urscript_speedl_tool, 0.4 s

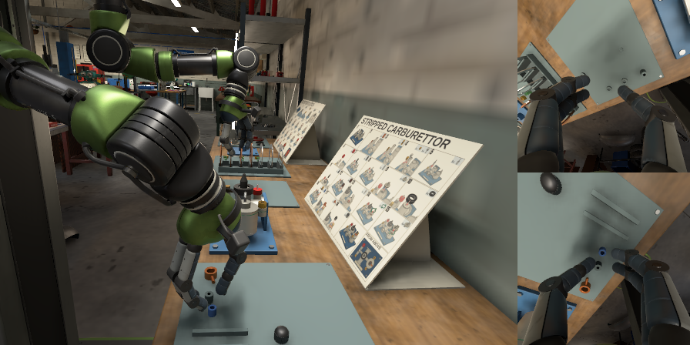R -55 292 371, 0 100 0, -77 0 -64, 22, tips 0 -20 146, 12 19 146, -12 19 146. L -50 186 878, 14 97 19, -56 24 -79, 40, tips 0 29 146, 12 -28 146, -12 -28 146. Base. Camera 331, 2 28 96, 100 -6 0

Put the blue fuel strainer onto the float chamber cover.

speedl(in_tool([-0.001, -0.005, 0.018, 0.00, 0.00, 0.00]), a=5) # right
rq_move(210) # right
set_thumb([0.000, 0.000, 0.000]) # right
set_index([0.000, 0.000, 0.000]) # right
set_middle([0.000, 0.000, 0.000]) # right
speedl(in_tool([0.000, 0.000, 0.000, 0.00, 0.00, 0.00]), a=5) # left
rq_move(174) # left
set_thumb([0.000, 0.000, 0.000]) # left
set_index([0.000, 0.000, 0.000]) # left
set_middle([0.000, 0.000, 0.000]) # left
set_base([0.000, 0.000, 0.000])
